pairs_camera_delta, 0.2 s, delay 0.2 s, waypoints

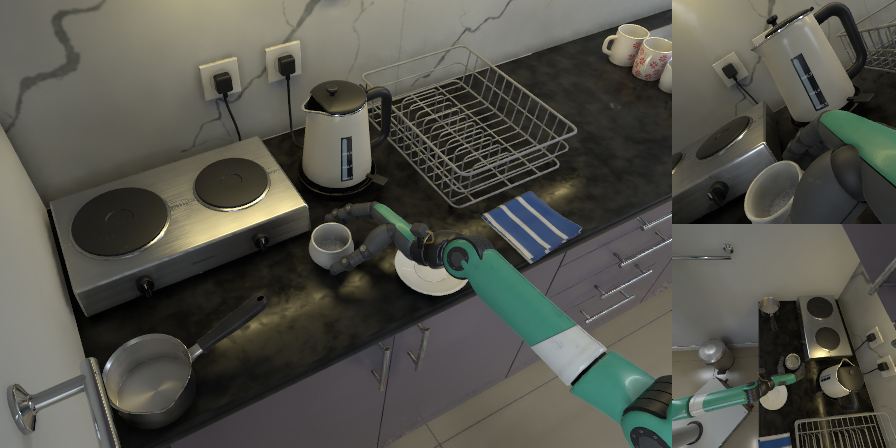R 2 36 1088, -88 36 31, -6 -73 68, 102, tips 22 -2 154, 30 120 155, 6 121 154. Camera 873, 1 -68 -73

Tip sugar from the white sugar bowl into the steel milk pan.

position x=-6 y=+3 z=+4 rotation rx=+0.4 ry=+0.0 rz=-0.7 grip=-5 thumb thumb_x=+0 thumb_y=-1 thumb_z=+0 index index_x=+0 index_y=+1 index_z=+0 middle middle_x=+0 middle_y=-2 middle_z=+0
